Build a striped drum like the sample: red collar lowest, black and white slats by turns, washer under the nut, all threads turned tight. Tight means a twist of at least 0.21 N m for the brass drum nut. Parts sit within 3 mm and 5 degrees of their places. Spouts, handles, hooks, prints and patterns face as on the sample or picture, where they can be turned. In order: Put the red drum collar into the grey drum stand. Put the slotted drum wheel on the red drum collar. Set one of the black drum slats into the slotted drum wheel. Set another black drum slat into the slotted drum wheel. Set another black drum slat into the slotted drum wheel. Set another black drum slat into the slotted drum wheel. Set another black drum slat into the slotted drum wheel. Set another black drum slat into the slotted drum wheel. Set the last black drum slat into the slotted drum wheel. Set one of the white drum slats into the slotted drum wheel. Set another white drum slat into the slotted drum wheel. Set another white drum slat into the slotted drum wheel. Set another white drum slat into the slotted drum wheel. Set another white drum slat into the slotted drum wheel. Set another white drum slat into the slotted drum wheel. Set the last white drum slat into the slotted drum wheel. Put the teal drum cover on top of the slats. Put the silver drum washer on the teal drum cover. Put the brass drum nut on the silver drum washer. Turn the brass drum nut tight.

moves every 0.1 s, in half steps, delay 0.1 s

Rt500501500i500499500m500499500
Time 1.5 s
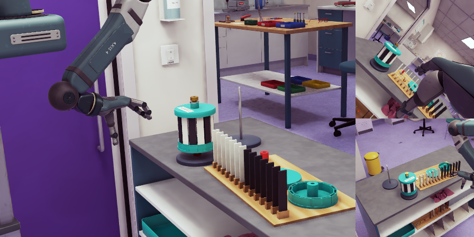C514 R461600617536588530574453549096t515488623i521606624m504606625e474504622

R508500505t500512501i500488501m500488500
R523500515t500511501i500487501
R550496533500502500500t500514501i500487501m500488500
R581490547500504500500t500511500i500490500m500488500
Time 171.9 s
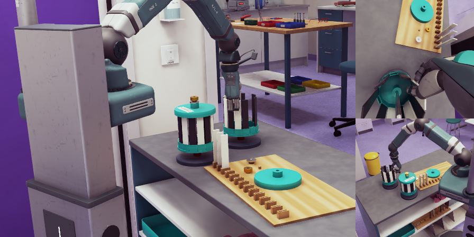C514 R547614730516580558480560423007t516537624i522558598m504561603e497499671

R501456491498498501500
R506466470498492501500
R509482443500486500500
R503498411500480500500
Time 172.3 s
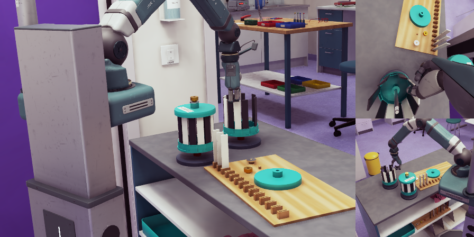C514 R547606728514580558481560422007t516537624i522558598m504561603e495493667

R493508389500472500500
R479518380500468500500
R469522381500466500500
R463524383498468501500
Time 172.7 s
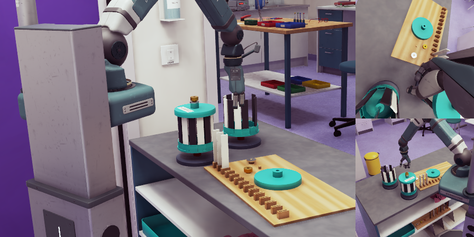C514 R546607707503580560496560420007t516537624i522558598m504561603e496484657

R460524385498468501500
R459522383498470501500
R459520383500472500500
R462516390500476500500
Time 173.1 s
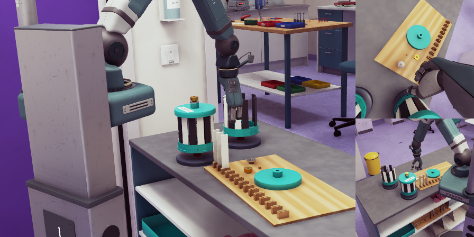C514 R537612683490580559514560421007t516537624i522558598m504561603e495478646

R465514406498480501500
R475514432499486503500
R485514459
R494508483500498500500
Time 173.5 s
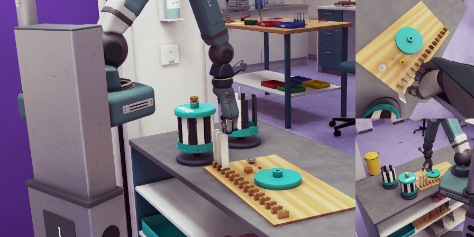C514 R530615663481580557525560424007t516537624i522558598m504561603e496475638

R498504494
R500500500
hold
hold
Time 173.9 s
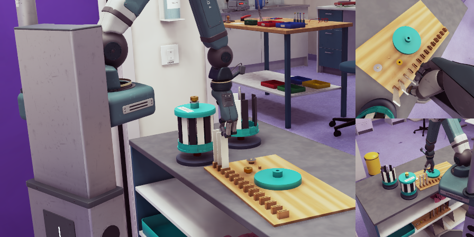C514 R529616661480580557526560425007t516537624i522558598m504561603e497476637

hold
R500512496
R500524494500502500500
R500536496
R501540502500500500500
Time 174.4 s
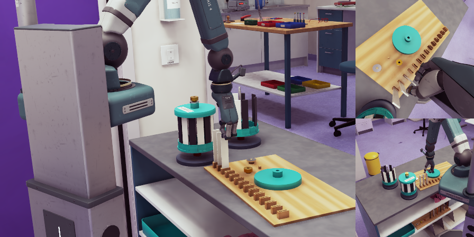C514 R529619660481580557526560424007t516537624i522558598m504561603e499477637

R500538504
R498530505500498500500
R499518503
hold
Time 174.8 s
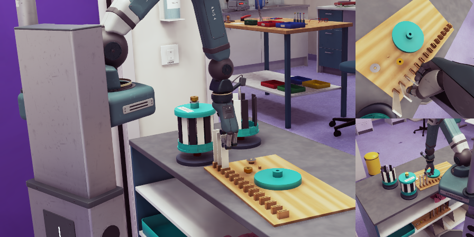C514 R529626661480580557526560424007t516537624i522558598m504561603e504482640

hold
hold
Rt501509497i500498501m500498501
hold
Rt501509497
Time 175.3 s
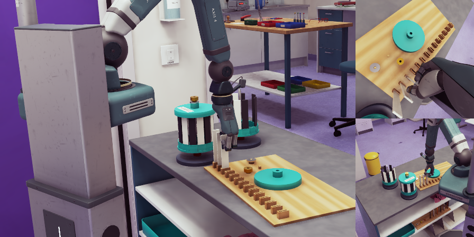C514 R529627661480580557526560425003t516541623i521557598m504561603e505483641

Rt501509496i500498500m501498501
Rt501509496
Ri500498500
Rt501508496m500498500
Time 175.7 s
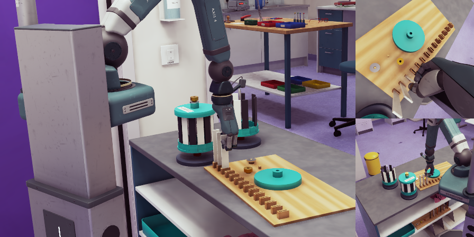C514 R529627661480580557526560425000t517547621i522556599m505560604e505483641

Rt501506497
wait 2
R498490501
R500478500
R505466502
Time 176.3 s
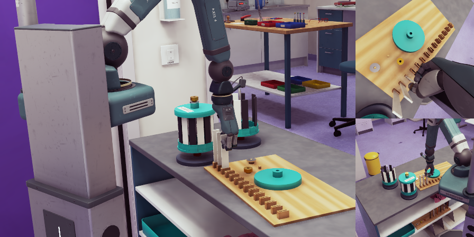C514 R529626661480580557526560425000t517547621i522556599m505559604e504483640

R515460505
R537466514500502500500
R559474527
R568480558500494500500
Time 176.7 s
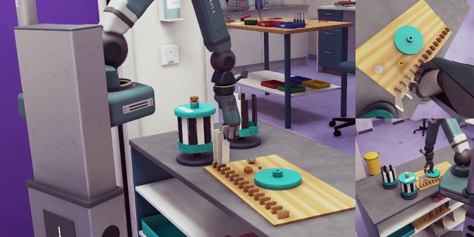C514 R532619662480580557526560424000t517547621i522556599m505559604e500478638

R566482591500486500500t500506497
R556482616500480500500
R548482625500480500500
R545480626502480499500
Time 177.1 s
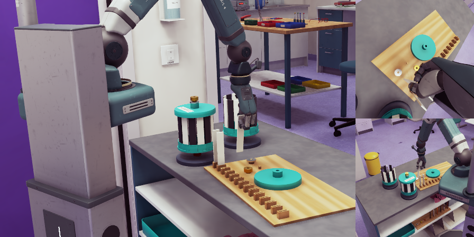C514 R545615678476580555532560427000t517547620i522556599m505559604e502483645

R542480625501482497500
R545480626502484499500
R546480624502486499500
R546482618502486499500
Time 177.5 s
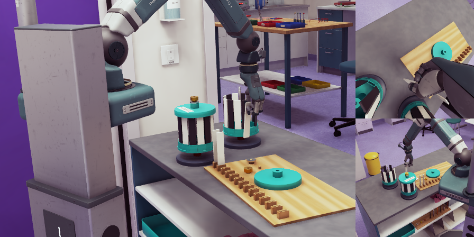C514 R554611704468580551541560432000t517547620i522556599m505559604e504492656

R542482608502488499500
R524488583502492499500
R507496553502494499500
R498498524
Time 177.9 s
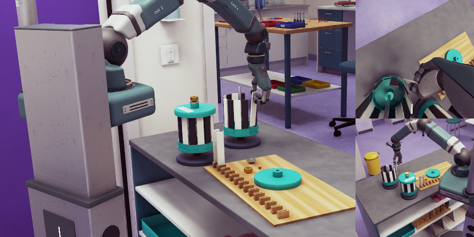C514 R562608726464580548547560435000t517547620i522556599m505559604e506504666

hold
hold
hold
R500508500
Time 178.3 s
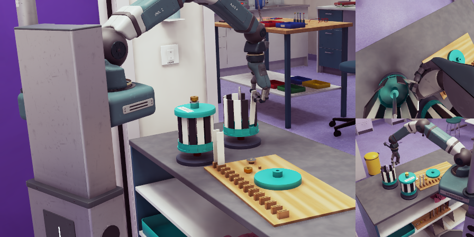C514 R561608729464580548548560436000t517547620i522556599m505559604e506506667

R503514501
R503518501
R500516500
R496514501
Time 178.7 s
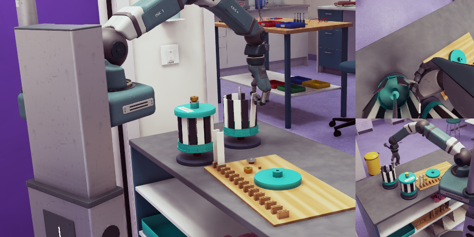C514 R562611729464580548548560436000t517547620i522556599m505559604e507508668

R495514504
R491514510500498500500
R488514513
R489516510
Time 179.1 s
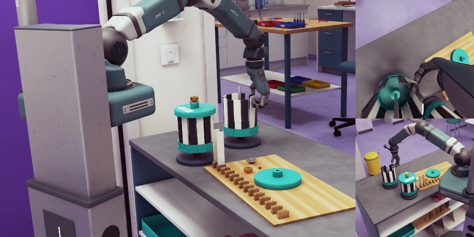C514 R560614731463580548548560437000t517547620i522556599m505559604e507509669

R493516505500502500500
R495510498500510500500
R489502493500522500500
R477498489500542500500
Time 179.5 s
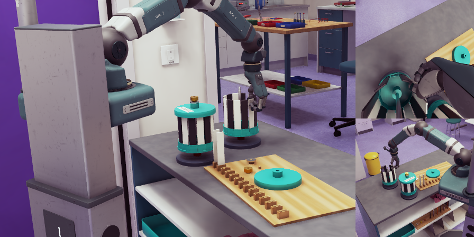C514 R559616731466580549545560434000t517547620i522555599m505559604e506510670

R467498486500558500500
R461500487500568500500t500505498m500499500
R460500491500572500500
R463500497500572500500
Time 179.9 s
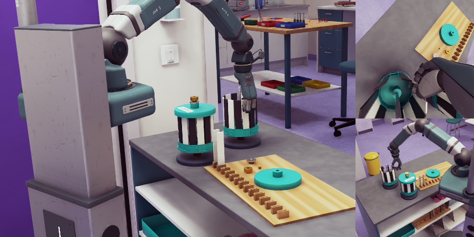C514 R553616729489580559515560422000t517547620i522555598m505559604e503504669

R465500502500566500500
R474500503500550500500
R484500504500532500500
R492500503500516500500
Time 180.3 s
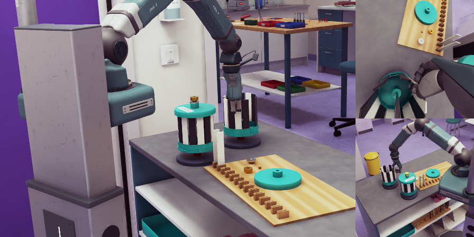C514 R547616729514580559482560422000t517547620i522555598m505559604e498500670

R498500501
hold
hold
hold
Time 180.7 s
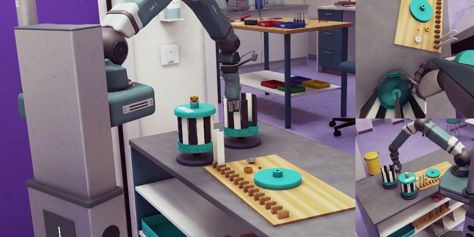C514 R547616729516580558479560423000t517547620i522555599m505559604e497499671

hold
hold
hold
hold
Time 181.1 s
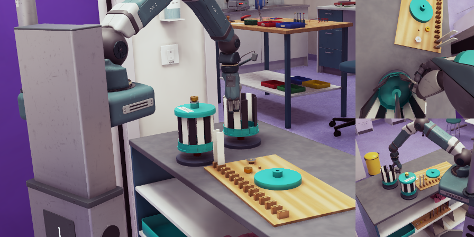C514 R547616729516580558479560423000t517547620i522555599m505559604e497499671

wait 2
Rt499500500i500499500m500499500
Rt498491503i500499500m500499500
Ri500499500m500499500
Rt499491503i500501500m500501500
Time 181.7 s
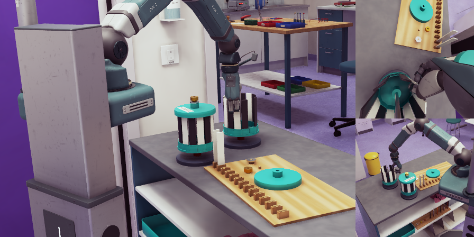C514 R547616729516580558479560423000t516544621i522555598m505559604e497499671

Rt499492502i500501500m500501500
Rt500498501
Rt500501501
Rt500503500
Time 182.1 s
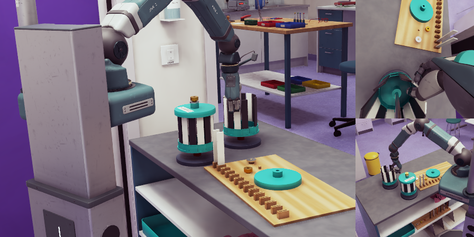C514 R547616729516580558479560423008t515535624i522556599m505559604e497499671

hold
hold
hold
hold
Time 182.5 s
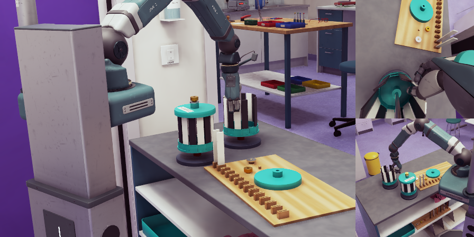C514 R547616729516580558479560423005t515537624i522556599m505559604e497499671

hold
R500486500
R500468500
R498448501500498500500
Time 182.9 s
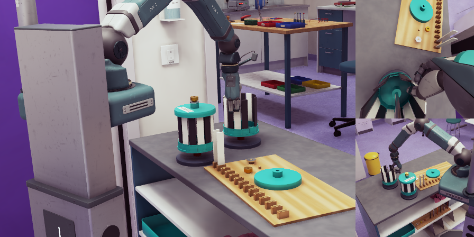C514 R547615729516580558479560423005t515537624i522556599m505559604e497499671

R495438498500496500500
R490450491498490501500
R485472478498484501500
R477492449500476500500
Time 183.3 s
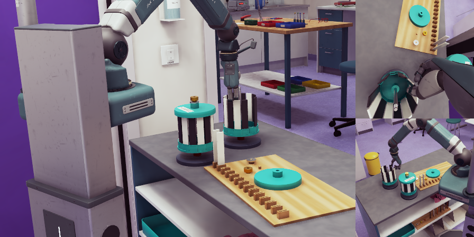C514 R546604729514580559481560423005t515537624i522556599m505559604e494492667

R468502420500472500500
R460506398500468500500
R457512388500466500500
R459516383500466500500
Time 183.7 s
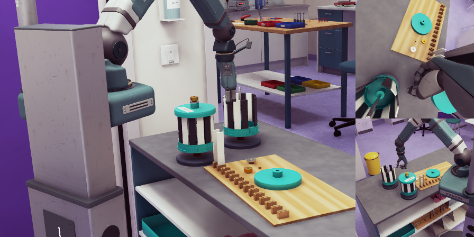C514 R539604714503580560497560420005t515537624i522556599m505559604e491483659

R461520382498468501500
R465524383498470501500
R470528385498472501500
R477534391498478501500
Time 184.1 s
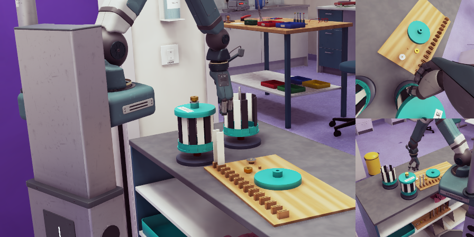C514 R531608690489580560515560422005t515537624i522556599m505559604e490476649

R484536406498482501500
R490532433498488501500
R494524462500494500500
R496512484
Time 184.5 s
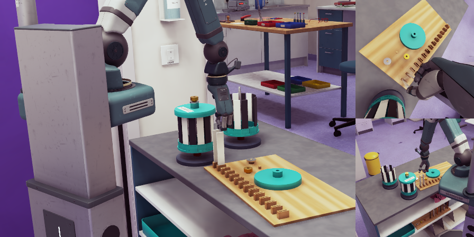C514 R527614672481580557525560424005t515537624i522556599m505559604e494475642

R499504496
hold
hold
R501510497
R502524493500502500500
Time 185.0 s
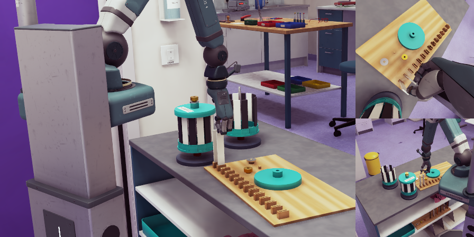C514 R526616669481580557526560425005t515537624i522556599m505559604e495476642

R502536495
R501542502
R500538504500498500500
R498530505
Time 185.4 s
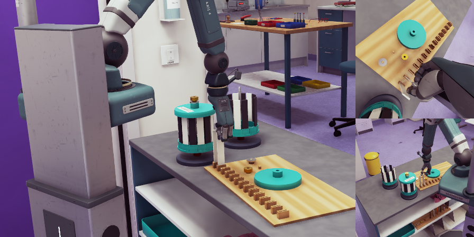C514 R526623668481580557526560424005t515537624i522556599m505559604e500480644

R497516503
hold
R500500500
hold
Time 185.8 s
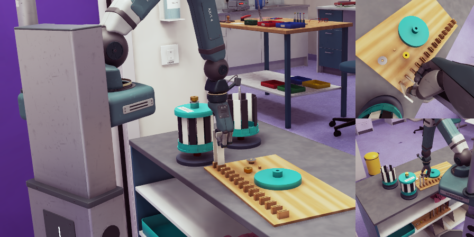C514 R526627669480580557526560425005t515537624i522556599m505559604e502483646

Rt501508498
Rt502509497
Rt502509497
Rt502509497
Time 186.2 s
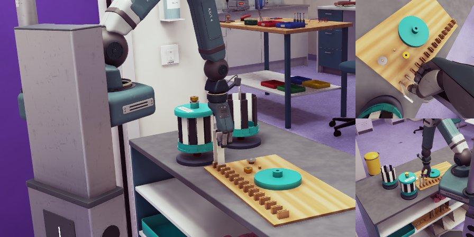C514 R526627669480580557526560425000t516544623i522556599m505559604e502483646

Rt502509496
hold
Ri500499500m500499500
hold
hold
Rt501505498
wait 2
R500490500
R500480500
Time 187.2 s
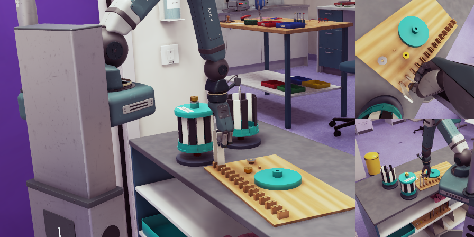C514 R526627669480580557526560425000t517547621i522556598m505560604e502483646

R504466500
R511458500
R530460500500502500500
R548468508500504500500
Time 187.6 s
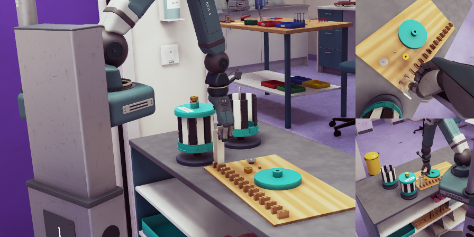C514 R527622669481580557526560425000t517548621i522556598m505560604e498479643

R563476537500498500500
R569482571500490500500
R568486598500484500500
R566488610500482500500t500506498
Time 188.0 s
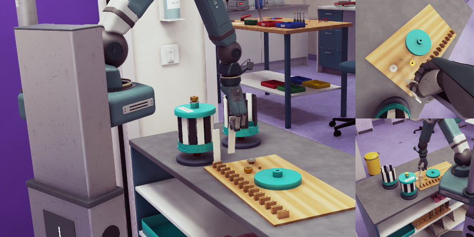C514 R539615676479580557528560425000t517548621i522556599m505560604e499480644

R564488615500482500500
R561486614500482500500
R560484616500484500500
R557482615502486499500
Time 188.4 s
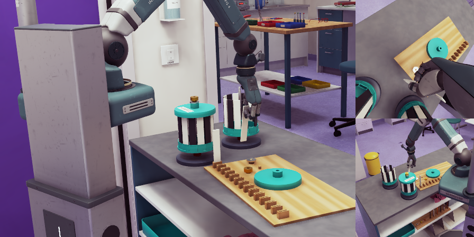C514 R552613699472580553537560429000t517548621i522557599m505560604e503489654

R549480610501486497500
R540480602501486497500
R520486578502490499500
R503494550502494499500
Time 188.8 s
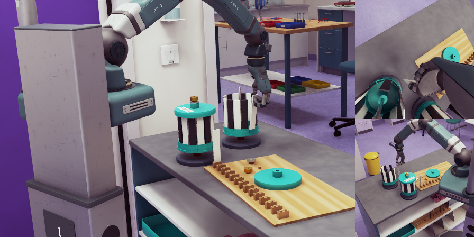C514 R562609721466580550544560433000t517548621i522557599m505560604e507502664

R496498525502496499500
hold
hold
hold
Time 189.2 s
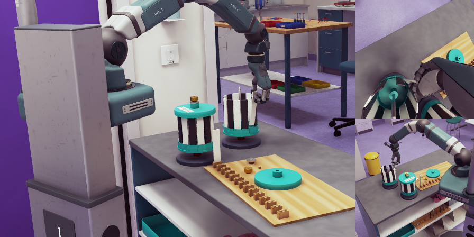C514 R562608728465580549546560435000t517548621i522557599m505560604e507506667

hold
R499506503500502500500
R500510506500504500500
R500510506
R499508503
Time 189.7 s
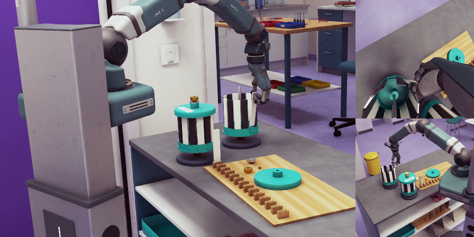C514 R562609729465580549545560434000t517548621i522557599m505560604e507507667

R499508498
R499512498
R497514503
R492512507
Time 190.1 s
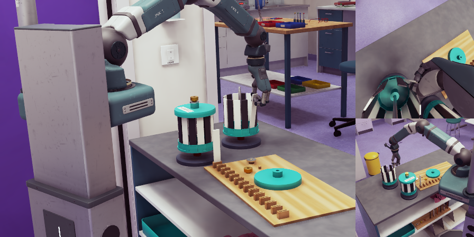C514 R562611729466580549545560434000t517548621i522557599m505560604e507508668

R487510511
R483512513
R486516509
R493516505t501506498
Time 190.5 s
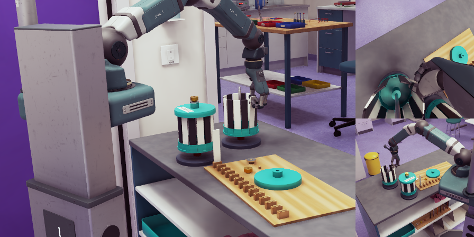C514 R560614731466580549545560434000t517548621i522557599m505560604e506509669

R493510498500508500500t501505498
R489502493502520499500
R479500489502540499500
R470500488500556500500i500499500
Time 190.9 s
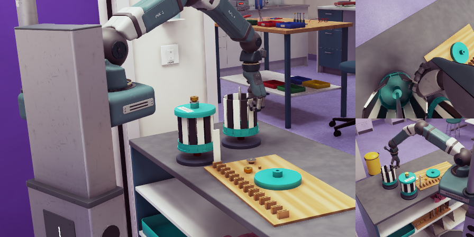C514 R558616731469580552541560432000t517547621i522557598m505560604e506509670

R462500490500568500500
R461500493500572500500
R463500497500570500500
R467500502499564503500
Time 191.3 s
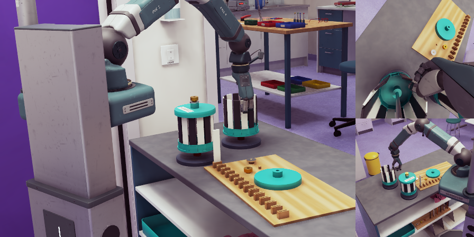C514 R552616729495580560508561421000t517547621i522557598m505560604e501502669

R476500505499548503500
R485500506500530500500
R492500503500514500500
hold
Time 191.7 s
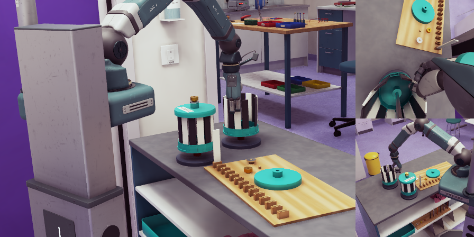C514 R547616730516580558479560423000t517547621i522557598m505560604e497500671

R500500500
hold
hold
Rt498492503i500499500m500499500
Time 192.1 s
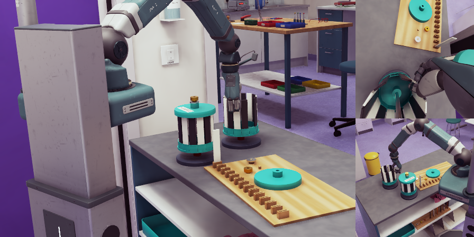C514 R547616730517580558478560423000t517547621i522557598m505560604e497500671

Rt498491503m500499500
Rt499491503i499500500m500501500
Rt499492502i500501500m500501500
Rt500497501
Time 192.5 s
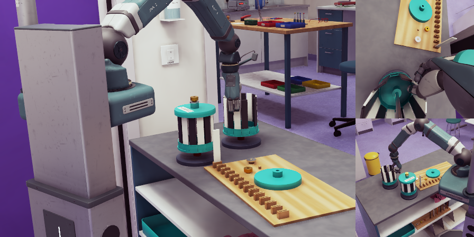C514 R547616730517580558478560423003t515540624i522556598m505560604e497500671

Rt500499500
Rt500502499
hold
Rt500501500
